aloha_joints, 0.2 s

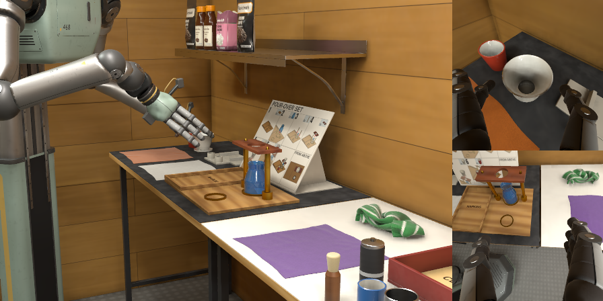R joints 21 36 -24 112 -65 -30 150, 550 -98 1055, 44 55 -71, 79 -62 1, 126, tips 0 -75 145, 23 74 147, 0 74 147, -23 74 147. L joints -37 24 26 90 27 -43 145, 200 765 888, 12 81 -57, 99 -16 -1, 113, tips 0 66 145, 23 -99 132, 0 -64 147, -23 -103 129. Torso joints 913. Base. Camera 1241 -1574 1333, -36 91 -20, 93 36 -1
[-0.654, 0.426, 0.457, 1.571, 0.467, -0.744, 2.533, 0.89, 0.000, 0.066, 0.145, 0.023, -0.099, 0.132, 0.000, -0.064, 0.147, -0.023, -0.103, 0.129, 0.371, 0.635, -0.423, 1.950, -1.139, -0.524, 2.610, 1.00, 0.000, -0.075, 0.145, 0.023, 0.074, 0.147, 0.000, 0.074, 0.147, -0.023, 0.074, 0.147, 0.913, 0.000, 0.000, 0.000]

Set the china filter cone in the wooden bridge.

[-0.617, 0.453, 0.458, 1.485, 0.426, -0.708, 2.569, 0.77, 0.000, 0.062, 0.146, 0.023, -0.101, 0.130, 0.000, -0.057, 0.149, -0.023, -0.101, 0.130, 0.371, 0.635, -0.423, 1.950, -1.138, -0.524, 2.610, 1.00, 0.000, -0.075, 0.145, 0.023, 0.074, 0.147, 0.000, 0.074, 0.147, -0.023, 0.074, 0.147, 0.913, 0.000, 0.000, 0.000]
